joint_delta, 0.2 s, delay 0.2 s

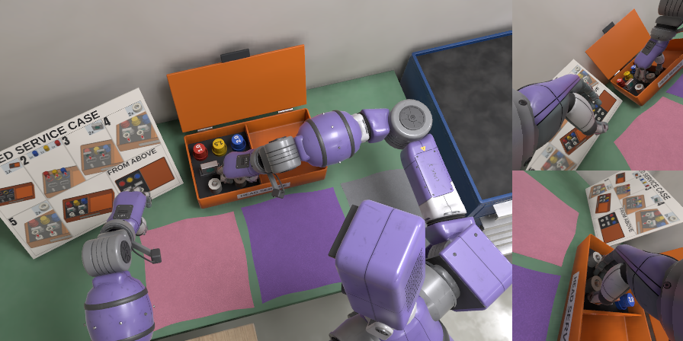R joints 135 29 -94 100 73 -61 30, 579 6 54, 13 -12 -98, 71 70 1, 36, tips 15 21 125, 23 72 125, 7 72 125, -10 40 66. L joints 143 61 -82 86 108 -69 -13, 590 258 203, 13 -11 -98, -75 64 -17, 37, tips 15 -20 124, 21 -73 126, 4 -73 125, -12 -73 121. Torso joints 307. Base. Camera 114 297 1300, 33 -25 -91, -64 -77 -3

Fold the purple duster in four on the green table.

R516498516491525482485501t500500500m500501500r500500500 L500500500500500500500499t500500500 B500500500
